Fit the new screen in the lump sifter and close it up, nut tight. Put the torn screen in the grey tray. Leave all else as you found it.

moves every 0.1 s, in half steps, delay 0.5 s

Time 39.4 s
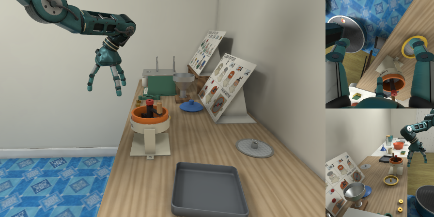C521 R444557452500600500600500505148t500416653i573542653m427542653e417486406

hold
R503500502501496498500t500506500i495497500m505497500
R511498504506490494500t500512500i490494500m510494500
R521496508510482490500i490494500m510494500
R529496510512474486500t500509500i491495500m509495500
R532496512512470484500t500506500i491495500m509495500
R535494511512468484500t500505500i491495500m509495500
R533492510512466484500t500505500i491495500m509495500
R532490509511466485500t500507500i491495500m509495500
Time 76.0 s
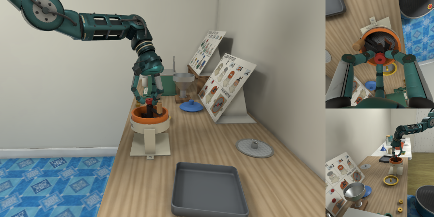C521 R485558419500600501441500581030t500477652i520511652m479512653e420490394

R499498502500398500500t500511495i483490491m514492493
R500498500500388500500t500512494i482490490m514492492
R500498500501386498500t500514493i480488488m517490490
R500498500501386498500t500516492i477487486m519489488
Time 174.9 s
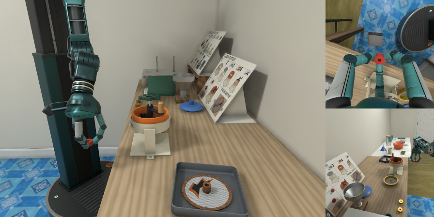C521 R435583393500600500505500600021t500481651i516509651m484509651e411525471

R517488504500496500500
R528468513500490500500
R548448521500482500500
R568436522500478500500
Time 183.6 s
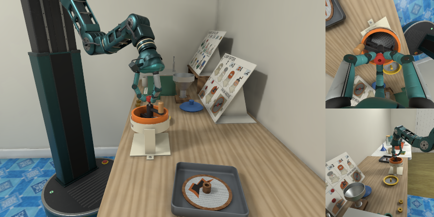C521 R485556419500600500445500583021t500481651i516509651m484509651e427516475

R496506504i478485486m523485485
R497510503i478485486m523485485
R499512501i477485486m523485485
R500510500t500519490i477485486m523485485
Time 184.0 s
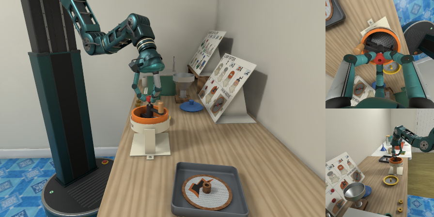C521 R485556419500600500445500583021t500481651i516509651m484509651e427516475

Ri477485485m523485485
R499504501i477485485m523485485
Ri477485485m523485485
Ri477485485m523485485
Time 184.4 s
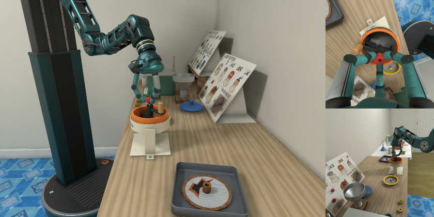C521 R485558420499600500445499583021t500481651i516509651m484509651e427516475

Ri477485485m523485485
Ri477485485m523485485
R499508501i477485485m523485485
R499510501500504500500i477485485m523485485
R499510501500520500500i477485485m523485485
R499510501501542501500i477485485m523485485
R499510501501570501500i478485485m523485485
R499510501501592501500i478485485m523485485
R499510501501602501500i478485485m523485485
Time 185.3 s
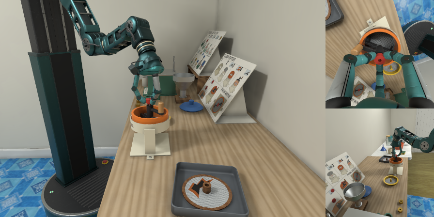C521 R485558419500600500445500583021t500481651i516509652m484509651e426516476

R500508503500604503500i478485486m523485485
R500508503500604503500i478485486m523485485
R500508503500604503500i478485486m523485485
R499508501501602501500i478485486m523485485
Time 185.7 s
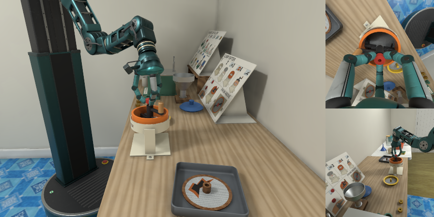C521 R485558419500600500471500596021t500481651i516509651m484509651e429515476

R499508501501598501500t500515493i483488491m518488490
R499506501501582501500t500505498i494496497m506496497
R499506501503558503500t500499500i501500500m499500500
R499508501501512501500t500499500
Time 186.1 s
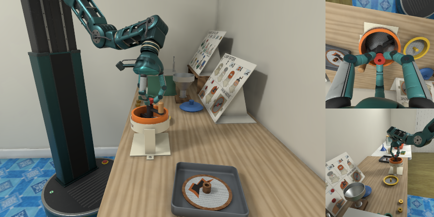C521 R485558419501600500535500594020t500481651i516509651m484509651e439507473

R500506503501468501500t500498500i501501500m499501500
R500504503501430501500t500498500i501501500m499501500
R501498501500408500500t500494500i505503500m495503500
R499498501499398499500t500493500i505503500m493504500
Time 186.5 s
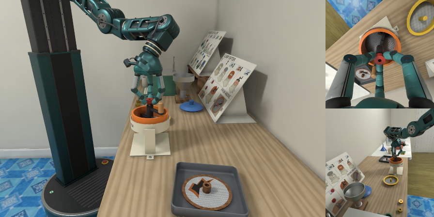C521 R485558419501600500591500542021t500481651i517510652m484509652e448493465

R499498501500396500500t500494501
R497500500500394500500t500498501i503502501m497502501
R499500499500394500500t500501501i499499501m502499501
R499500499500396500500t500507501i497498501m507496501
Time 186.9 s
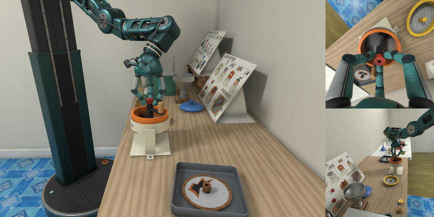C521 R485559419499600501583500556027t500478651i518511652m482511652e446496467

R500498500501400499500t500504500i496498500m505497500
R497498500500418497500t500505500i495497500m505497500
R497500500499444499500t500503499i497498499m504498499
R499500499500488500500t500509497i489494495m512493495
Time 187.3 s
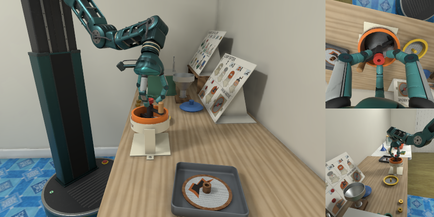C521 R485559420499600501521499598039t500471652i523513652m475514652e436510474

R500502500500532500500t500501499i499499499m502499499
R500502500500570500500t500508497i490494496m511494495
R500500500500594500500t500515493i482489490m520489488
R500500500500604500500t500516493i481489489
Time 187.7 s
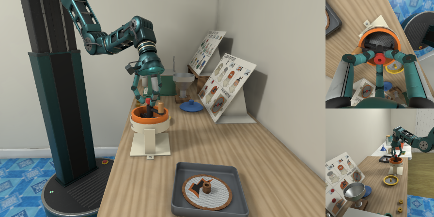C521 R485559420500600501453499588030t500476653i520512653m481511653e427516476

R500500500499604501500t500517492i480488488m522487487
R500500500500604503500t500519491i478487486m523486485
R500500500500604503500t500520490i477487485m525485484
R500500500500606500500
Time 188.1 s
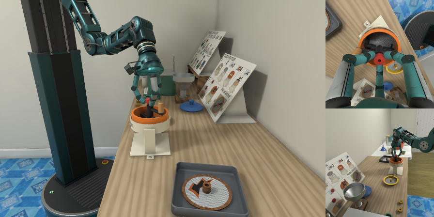C521 R485559420500600501467499595024t500478652i517510652m483510652e429515476

R500500500500602500500t500515493i482490490m519489489
R497500500500584500500t500505498i494496497m507496497
R497500500500556503500t500499500i501500500m499500500
R499500501501510501500t500498500m499501500
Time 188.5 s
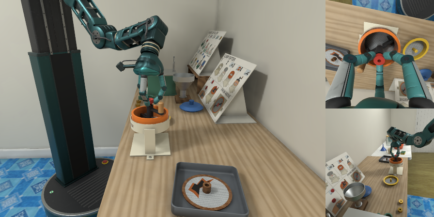C521 R485559420500600501542500591021t500480652i516509651m484509652e438507473

R499502501500468500500t500498500i501501500m499501500
R499502501501430499500t500498500i501501500m499501500
R499500501501406499500t500495500i505503500m495503500
R500500500500396500500t500494500i506504500m494504499
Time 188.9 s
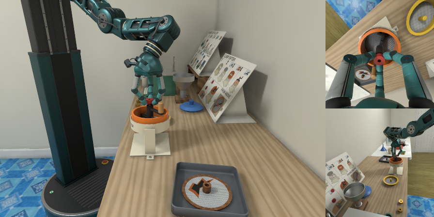C521 R485559419500600500591500542021t500480652i516509651m484509652e448493465

R500500500499396499500t500496501m495503500
R500500500499396499500
R497500500500396500500t500502501i499499501m502499501
R497498500500396500500t500505500i497498501m504498501
